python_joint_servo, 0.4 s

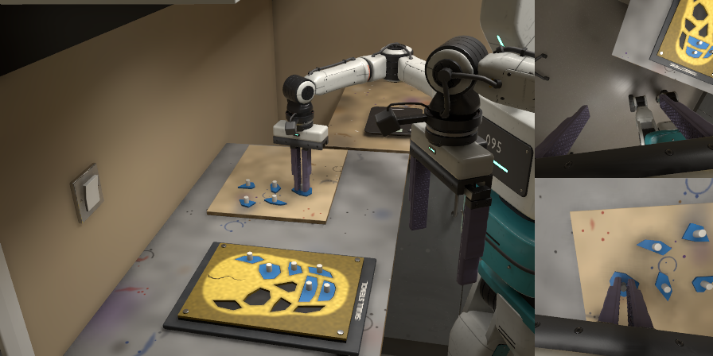R joints 90 87 -90 108 90 -89 -29, 372 -462 32, 0 0 -100, 77 -64 0, 12. L joints 152 45 -122 103 133 -98 49, 374 234 289, 0 0 -100, 0 -100 0, 128. Torso joints 370. Base. Camera 754 873 779, -19 -87 -46, -97 24 -6
right.servo_j([1.569, 1.526, -1.579, 1.892, 1.565, -1.560, -0.510])
right.gripper.move(0.012)
left.servo_j([2.651, 0.780, -2.122, 1.796, 2.319, -1.705, 0.856])
left.gripper.move(0.128)
torso.move(0.370)
base.move(0.000, 0.000, 0.000)

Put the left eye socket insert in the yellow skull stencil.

right.servo_j([1.586, 1.525, -1.557, 1.893, 1.577, -1.597, -0.509])
right.gripper.move(0.000)
left.servo_j([2.652, 0.782, -2.122, 1.797, 2.319, -1.705, 0.856])
